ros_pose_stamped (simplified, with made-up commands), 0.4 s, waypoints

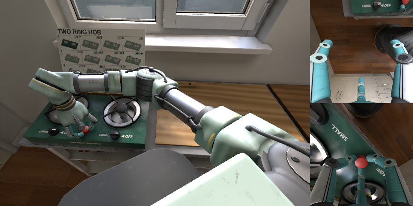R 473 108 78, -2 0 -100, 23 97 0, 27, tips 0 -22 146, 19 11 146, -18 10 147. L 419 370 287, 0 0 -100, 0 -100 0, 142, tips 0 82 147, 71 -41 147, -71 -41 147. Base. Head -25 49. Camera 96 -31 561, 59 -29 -75, -43 -90 0
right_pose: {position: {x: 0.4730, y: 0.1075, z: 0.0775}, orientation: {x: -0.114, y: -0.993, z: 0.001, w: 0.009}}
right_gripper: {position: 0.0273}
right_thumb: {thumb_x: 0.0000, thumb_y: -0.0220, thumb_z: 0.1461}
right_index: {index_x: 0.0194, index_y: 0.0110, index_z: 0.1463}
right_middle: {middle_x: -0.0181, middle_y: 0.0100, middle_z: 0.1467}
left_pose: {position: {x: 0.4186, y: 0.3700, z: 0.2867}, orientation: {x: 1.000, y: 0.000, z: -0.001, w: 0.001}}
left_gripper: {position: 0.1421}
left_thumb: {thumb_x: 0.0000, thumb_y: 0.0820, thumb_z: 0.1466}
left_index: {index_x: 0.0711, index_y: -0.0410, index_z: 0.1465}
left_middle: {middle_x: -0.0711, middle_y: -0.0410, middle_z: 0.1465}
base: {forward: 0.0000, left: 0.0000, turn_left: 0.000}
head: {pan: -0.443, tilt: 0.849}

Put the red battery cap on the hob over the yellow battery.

right_pose: {position: {x: 0.4728, y: 0.1063, z: 0.0807}, orientation: {x: 0.334, y: -0.943, z: -0.002, w: 0.006}}
right_gripper: {position: 0.0349}
right_thumb: {thumb_x: 0.0000, thumb_y: -0.0250, thumb_z: 0.1461}
right_index: {index_x: 0.0224, index_y: 0.0128, index_z: 0.1463}
right_middle: {middle_x: -0.0219, middle_y: 0.0122, middle_z: 0.1466}
left_pose: {position: {x: 0.4186, y: 0.3701, z: 0.2865}, orientation: {x: 1.000, y: 0.000, z: -0.001, w: 0.000}}
base: {forward: 0.0000, left: 0.0001, turn_left: 0.000}
